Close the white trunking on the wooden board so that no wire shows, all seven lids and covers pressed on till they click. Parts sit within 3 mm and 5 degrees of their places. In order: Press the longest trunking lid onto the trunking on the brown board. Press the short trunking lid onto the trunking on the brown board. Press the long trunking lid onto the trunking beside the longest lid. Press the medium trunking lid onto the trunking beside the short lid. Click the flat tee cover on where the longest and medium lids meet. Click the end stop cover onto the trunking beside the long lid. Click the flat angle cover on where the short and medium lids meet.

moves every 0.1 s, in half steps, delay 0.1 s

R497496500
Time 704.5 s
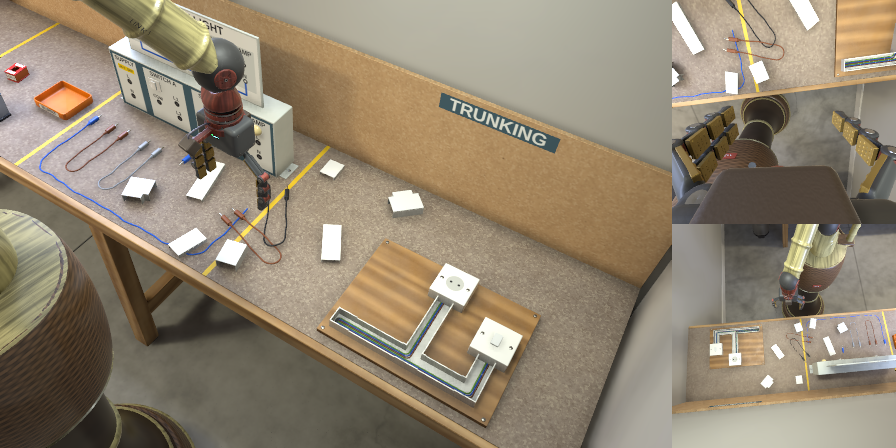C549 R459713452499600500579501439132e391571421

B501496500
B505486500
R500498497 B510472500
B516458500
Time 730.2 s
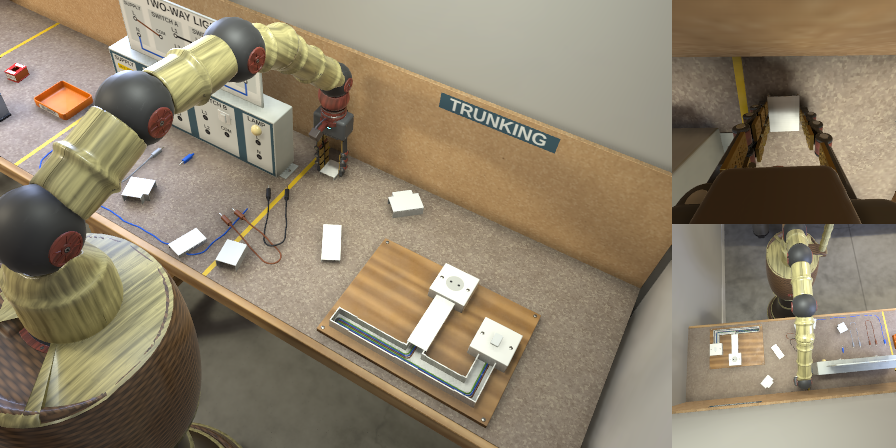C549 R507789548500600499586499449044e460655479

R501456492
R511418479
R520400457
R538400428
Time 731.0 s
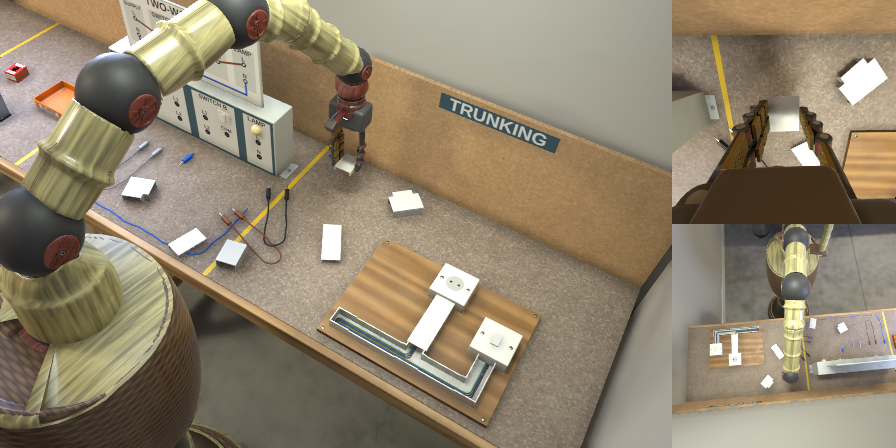C549 R518765527500600500586500449044e464629466

R563492375496502501500
R563494375
R560496375496500501500
R561496377
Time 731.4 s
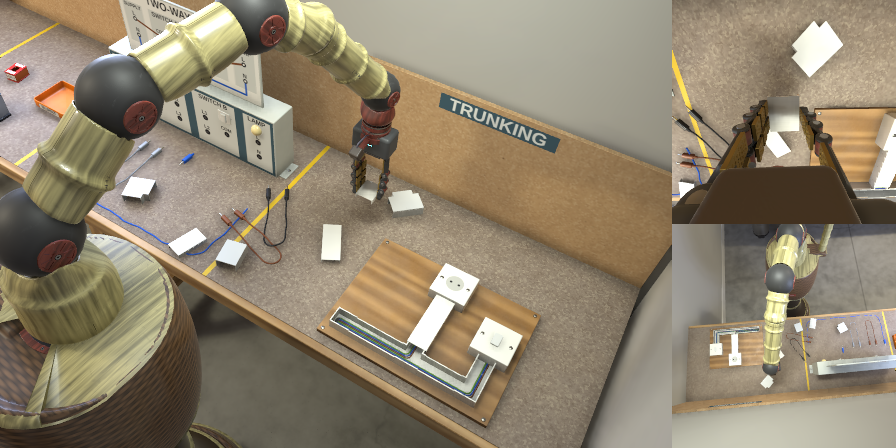C549 R531764503499600498585500448044e472623454

R560498375496502501500
R561498377
R561496377
R559496378496500501500
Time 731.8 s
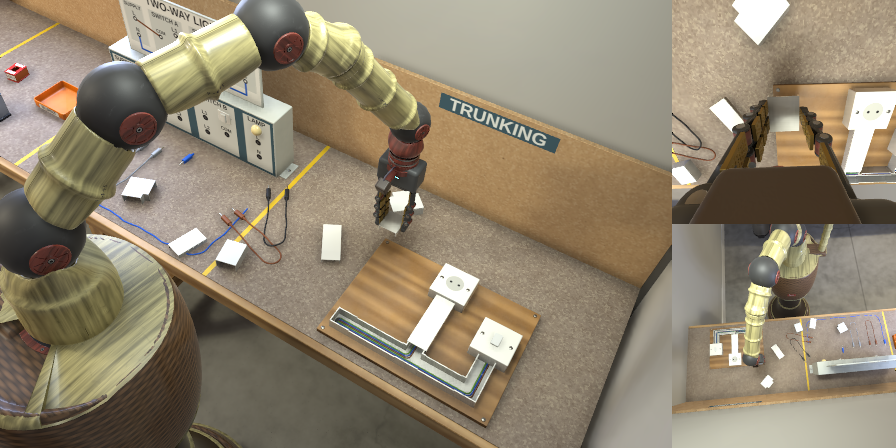C549 R541764481498600497585500447044e480621441

R559496378
R559496378
R559496378497502500500
R559496378
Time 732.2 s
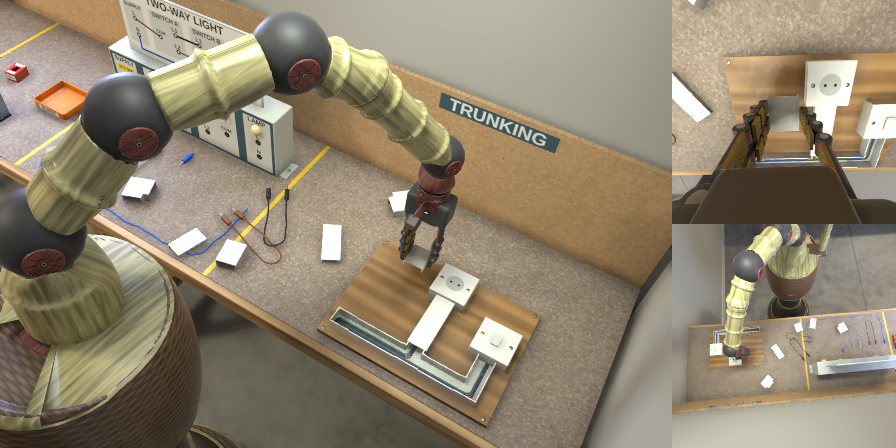C549 R554764456497600496585500447044e487621428

R559496378496500501500
R559496378496500501500
R558498379
R558504379
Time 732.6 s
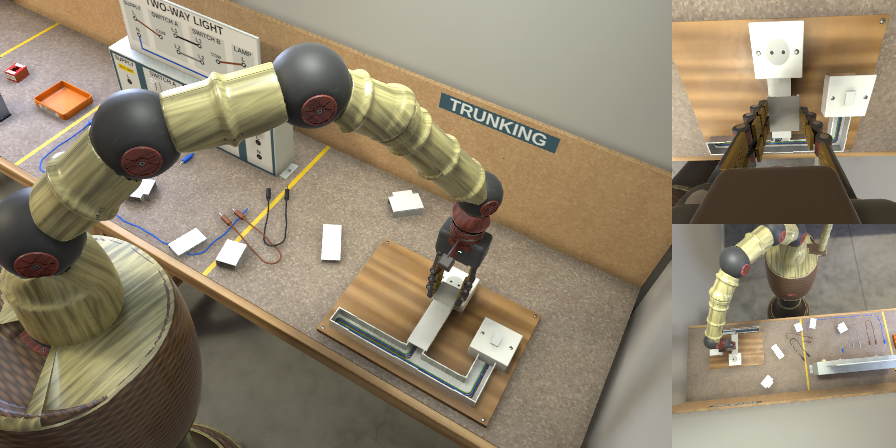C549 R568765429495600494585501447044e494624415

R556508380496500498500
R554520384
R547532398
R533538431
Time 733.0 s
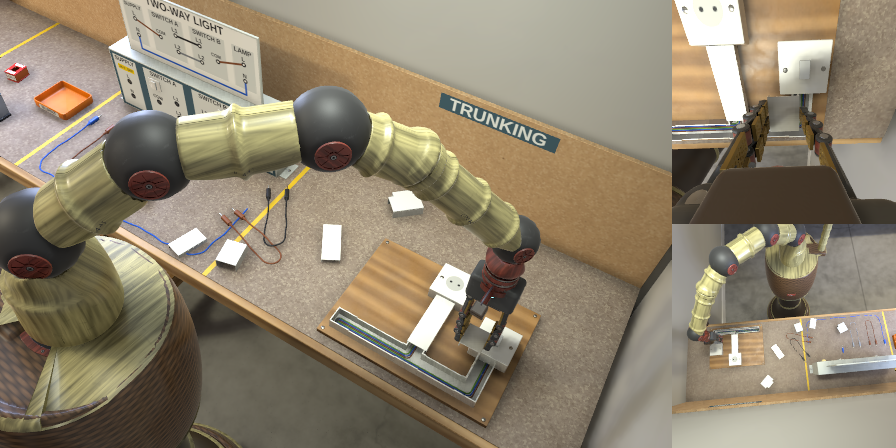C549 R579768405495600493585500447044e500631402

R516536465
R503522490
R497504500499502498500
hold
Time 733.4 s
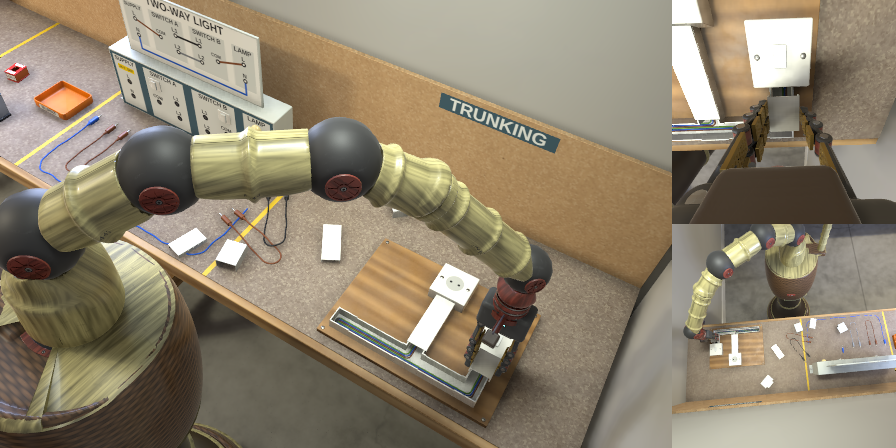C549 R583775398496600492585499447044e504639397

R494496499500500500500
R496498498
hold
R498504501498500501500
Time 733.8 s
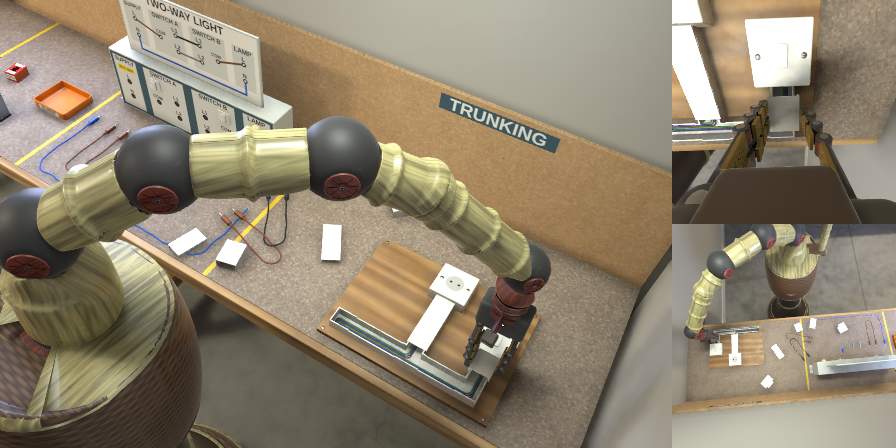C549 R583774398496600492584499446044e504639397

R498518504498500504500
R499528506
R501528504
R498520501
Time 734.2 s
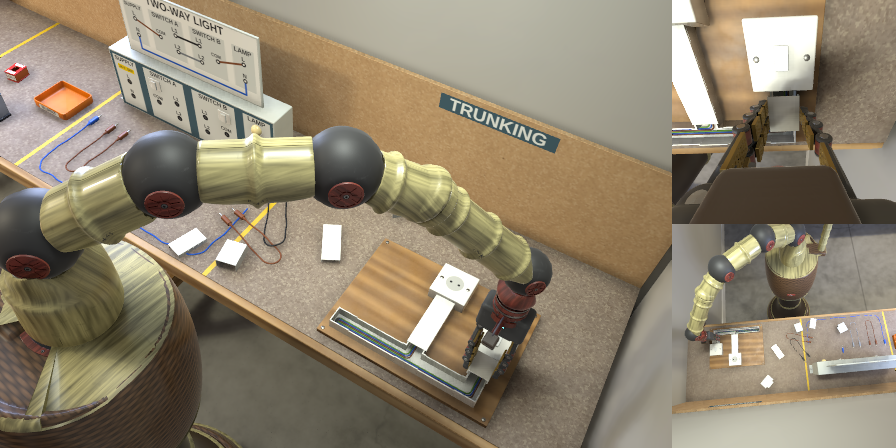C549 R583778399493599491584501446044e505643397

R496514501
R497510500502502499500
R500504503
R501500502505500496500
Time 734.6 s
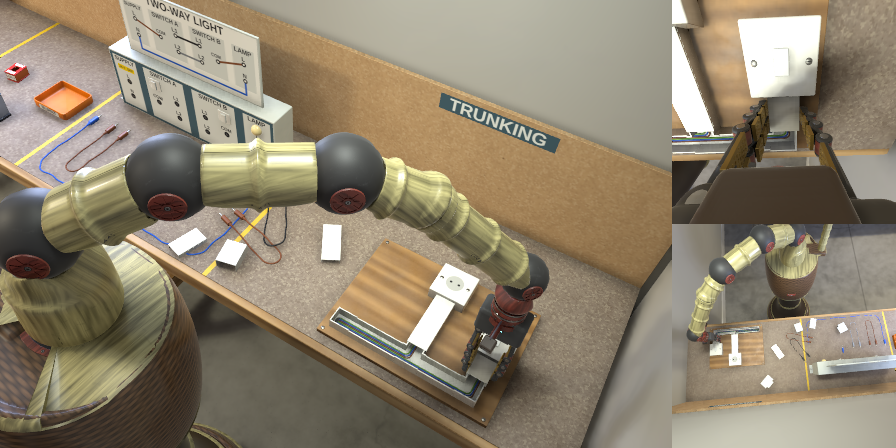C549 R583782399494599492584501446044e506646398

R500502500509500493500
R499506498512500493500
R498512497511500494500
R498516497
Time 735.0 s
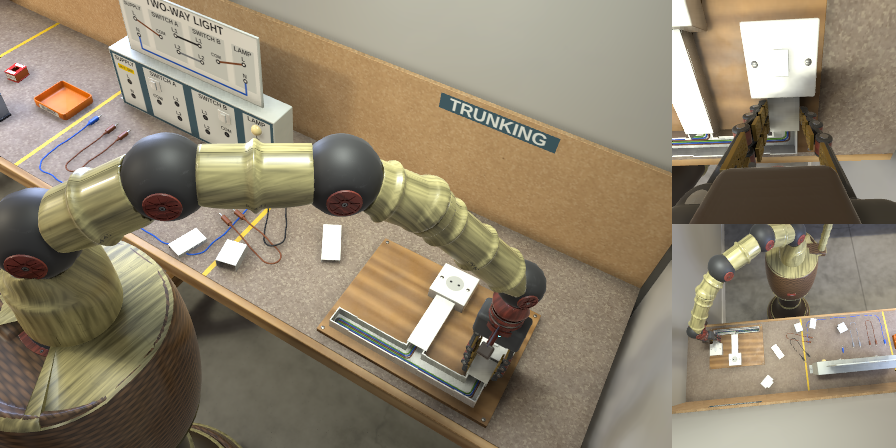C549 R584783400497600499584501446044e506645395

R498522497
R499524498
Re510516503
R499518498
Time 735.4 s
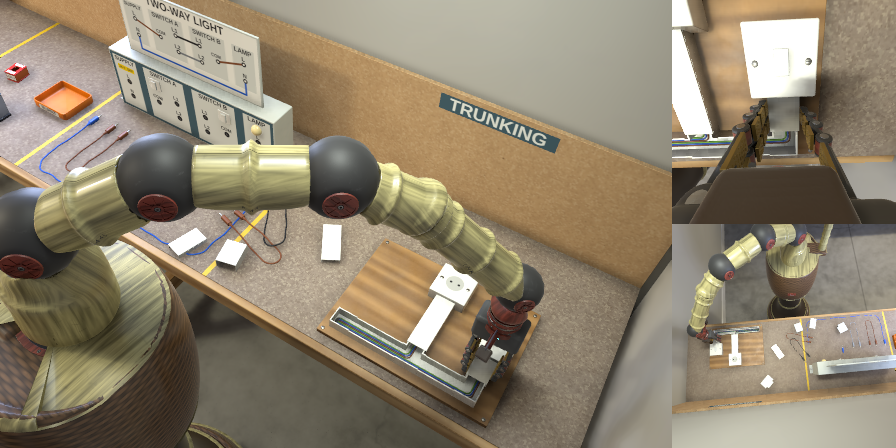C549 R583783399499600500584501446044e506645395

R499508498
R499500498
R499494498
R499492498
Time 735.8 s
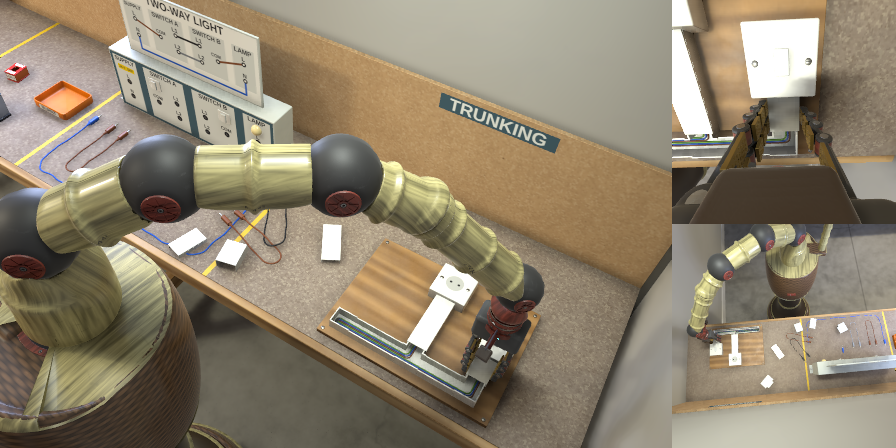C549 R583783399499600500584501446044e506644395

hold
hold
hold
R499490498
hold
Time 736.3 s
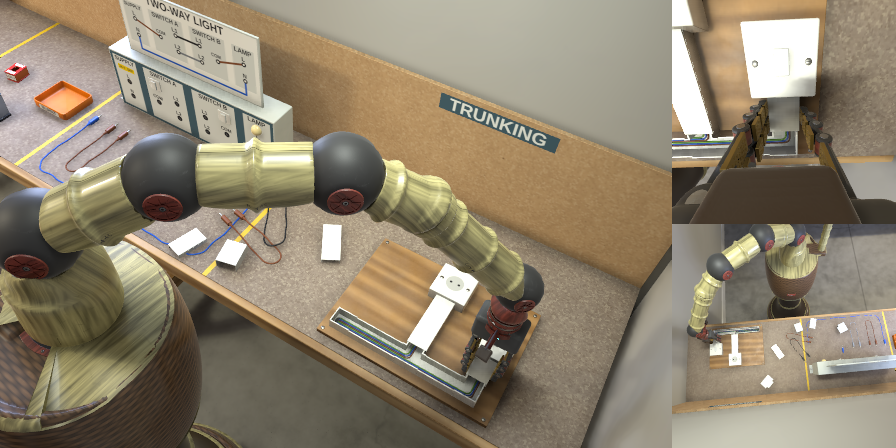C549 R583783399499600500584501446044e506643395

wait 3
R499492498500500500515
R499494498
hold
hold
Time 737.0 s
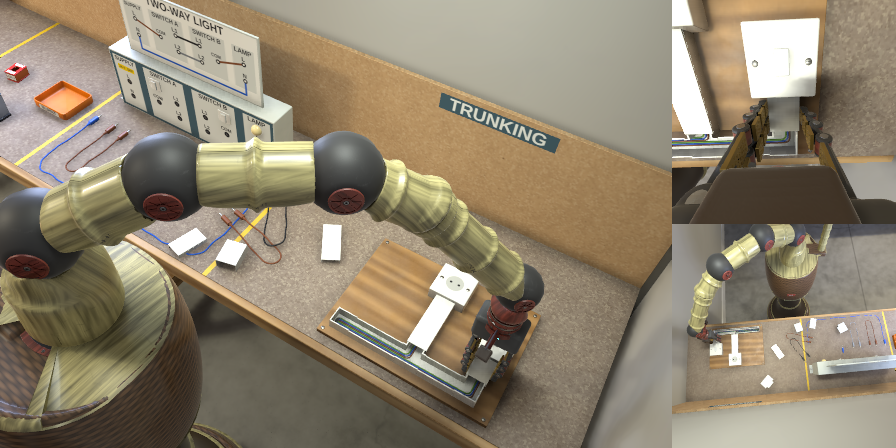C549 R583783399499600500584501446044e506643395

hold
hold
hold
hold
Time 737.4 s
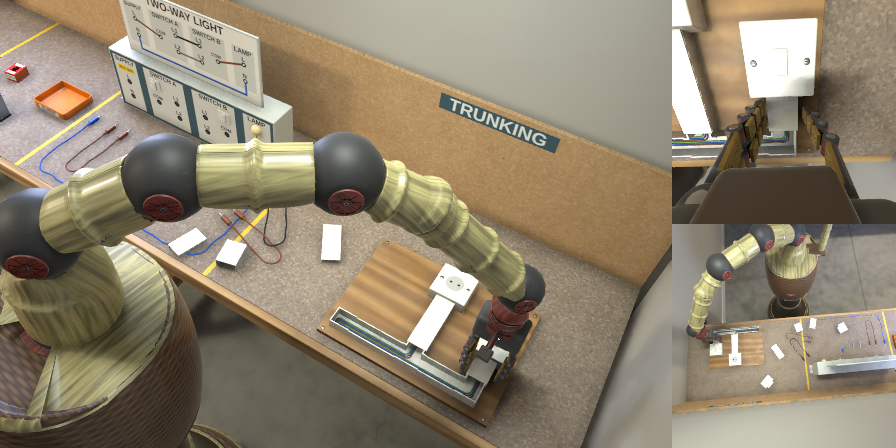C549 R584783399499600500584501446059e506643394

hold
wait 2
R493496501
hold
R494496502
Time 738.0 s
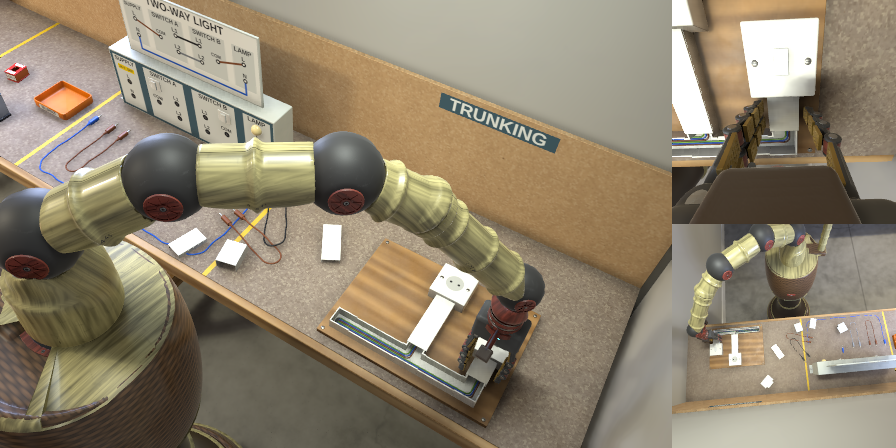C549 R583783399498600500584501446059e506643395

hold
hold
hold
R497476500500500500508
R492456503
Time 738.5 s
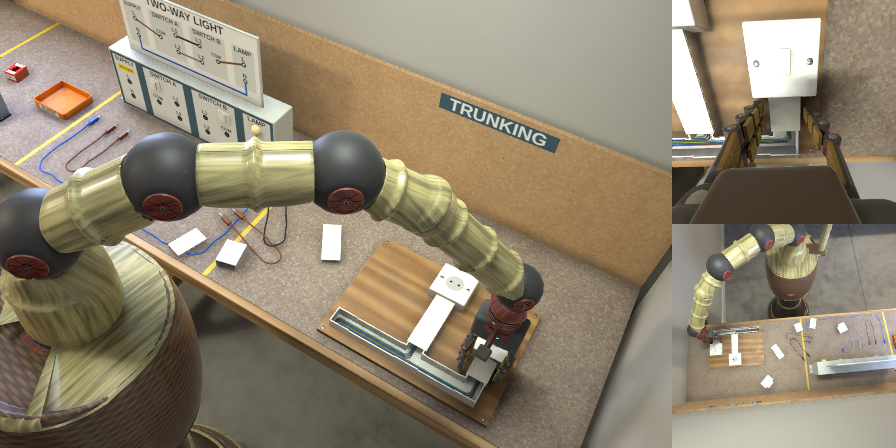C549 R583783400498600500584501446059e505643395

R476430524502498499500
R450426549500494500500
R431434577500490500500
R416456591500486500500
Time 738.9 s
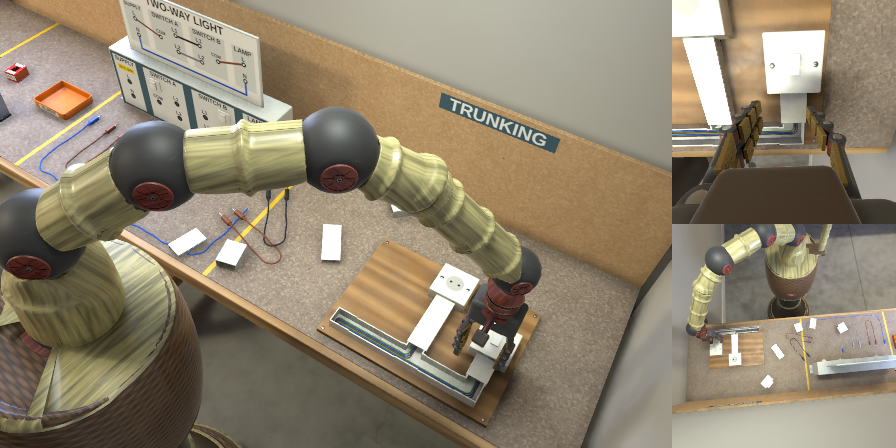C549 R580774402499600501585501447067e501631397

R409478598500484500500
R409488598500482500500
R409494598500482503500
R409494598501480502500
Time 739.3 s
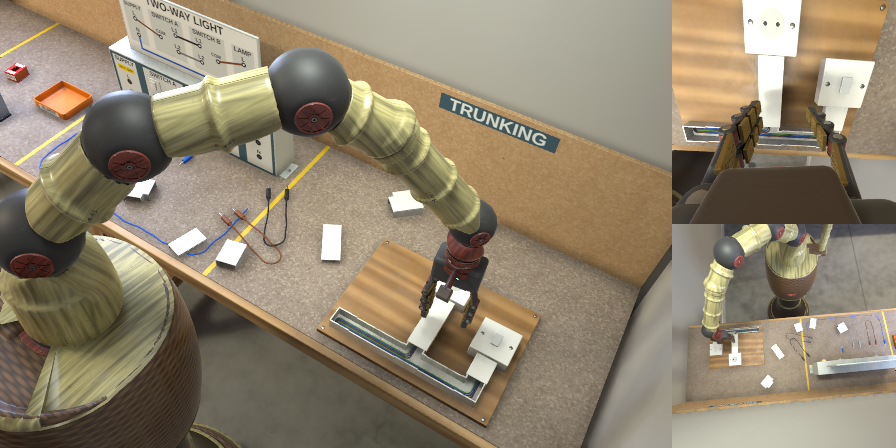C549 R562766423500600500590500457067e493619408

R409496598501480502500
R408496600501478502500
R408496600501478502500
R409496598501480502500
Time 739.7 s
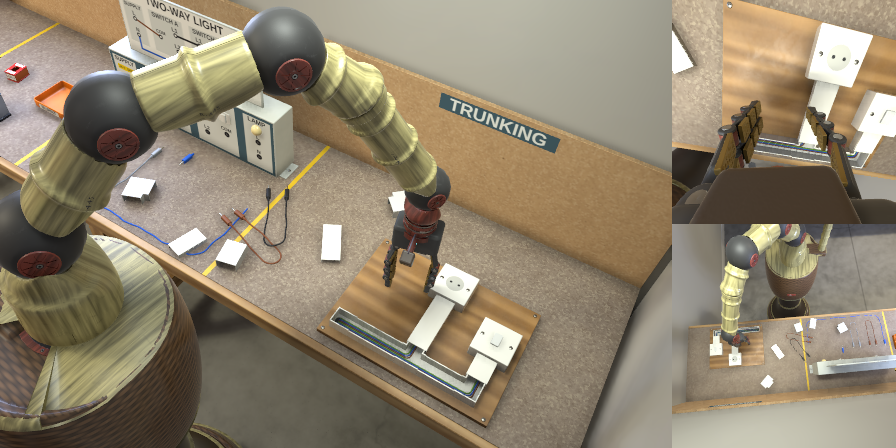C549 R545766443500600499595500470067e484614420

R409498598503480500500
R409500598502480499500
R409504598500482500500
R411510597501484502500
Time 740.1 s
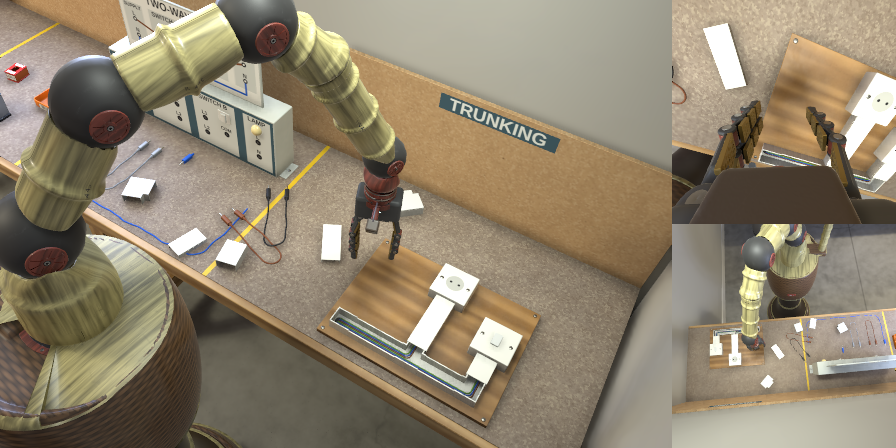C549 R527766463500600499599500483067e475610433

R414524592501486502500
R423534583503488500500
R447538556503490500500
R472534529
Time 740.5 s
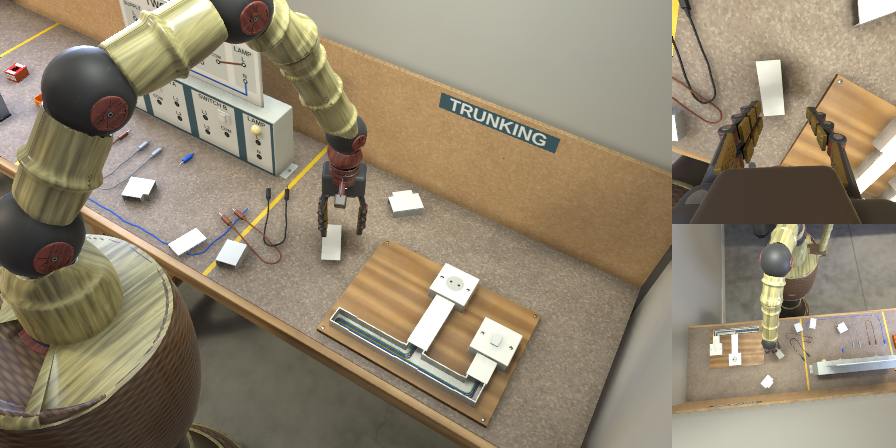C549 R510771481500600499600500493067e467613445

R492522506501498502500
R499506498
hold
hold
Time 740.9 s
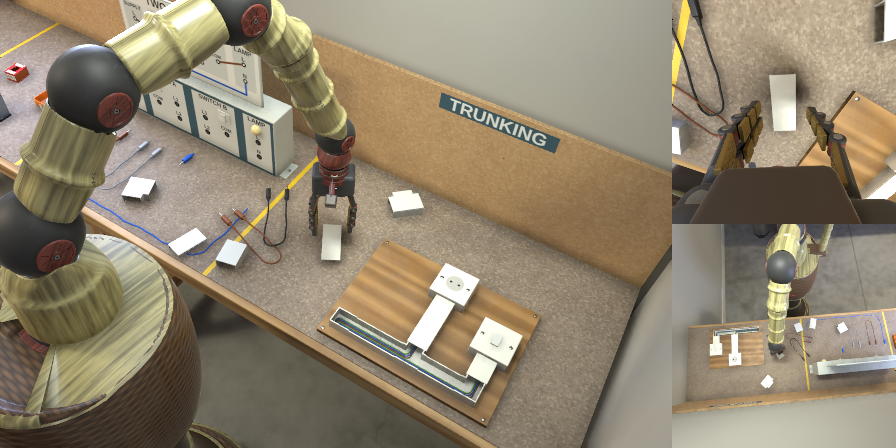C549 R507776486500600499600500496067e467616449

hold
hold
hold
R502498499
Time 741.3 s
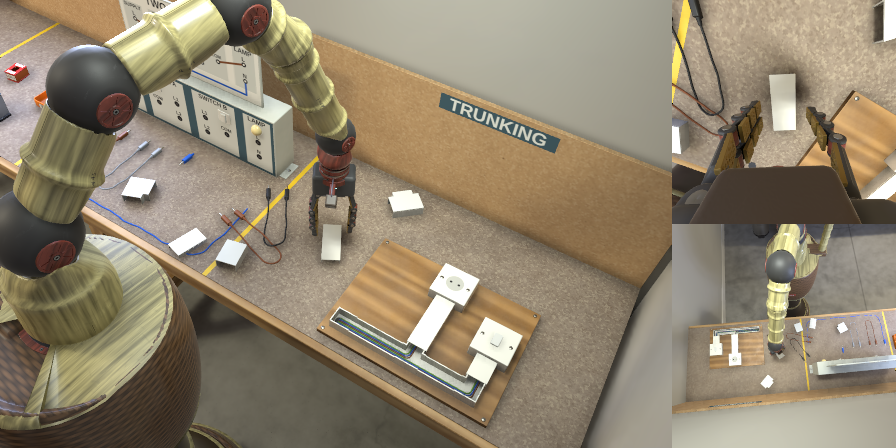C549 R507776485500600500600500496067e467616449

hold
R500498497
hold
hold
hold
